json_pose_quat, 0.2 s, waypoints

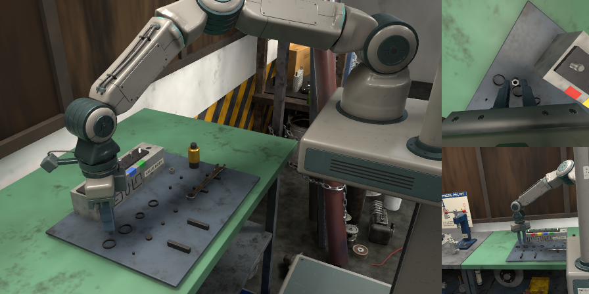R 471 506 43, -1 0 -100, 62 -78 0, 19. Base. Camera -16 968 556, 40 -79 -47, -89 -45 0
{"arm": {"position": [0.471, 0.506, 0.043], "rotation": [0.000, -0.944, -0.329, 0.006], "gripper": 0.019}, "base": [0.000, 0.000, 0.000]}

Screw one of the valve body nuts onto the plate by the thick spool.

{"arm": {"position": [0.471, 0.505, 0.031], "rotation": [0.001, -0.942, -0.337, 0.005]}}
